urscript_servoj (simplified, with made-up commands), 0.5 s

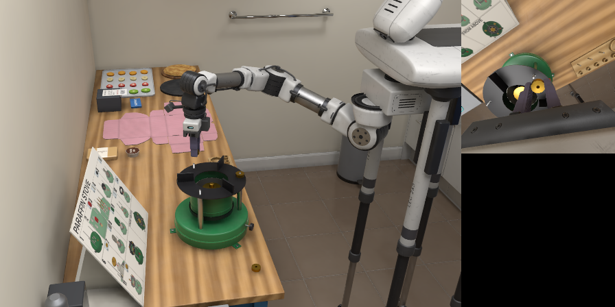R joints 47 105 -80 83 -76 102 -121, 795 -35 1021, 0 0 -100, -34 -94 0, 24. Torso joints 582. Base. Camera 953 1335 1768, -17 -86 -48, -98 19 1
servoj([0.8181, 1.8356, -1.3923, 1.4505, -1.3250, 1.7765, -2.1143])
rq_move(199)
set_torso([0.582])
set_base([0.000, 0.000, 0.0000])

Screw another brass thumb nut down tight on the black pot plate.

servoj([0.7613, 1.7905, -1.3904, 1.4043, -1.3864, 1.7777, -2.7649])
rq_move(255)
